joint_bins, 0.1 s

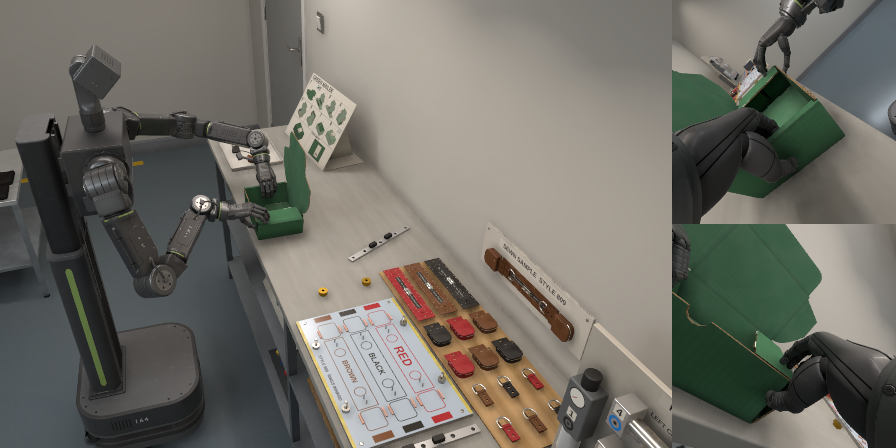R joints 13 25 -47 124 -36 -73 60, 499 -100 887, 60 -7 -80, 79 -9 60, 41, tips 13 15 104, 17 68 105, 3 70 105, -11 65 102, -23 66 92. L joints 65 38 -74 73 112 -62 -68, 555 125 857, 0 -13 -99, -2 99 -13, 17, tips 13 -28 103, 17 -57 105, 3 -58 105, -11 -58 102, -24 -56 92. Torso joints 700. Base. Camera 275 -1713 1947, 24 80 -55, 96 -29 1

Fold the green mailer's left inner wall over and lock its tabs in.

128 128 128 128 128 128 128 83 128 128 128 128 128 128 128 128 128 128 128 128 128 128 128 128 128 128 128 128 128 128 4 128 127 127 128 128 128 128 128 128 128 128 128 128 128 128 128 128 128 128
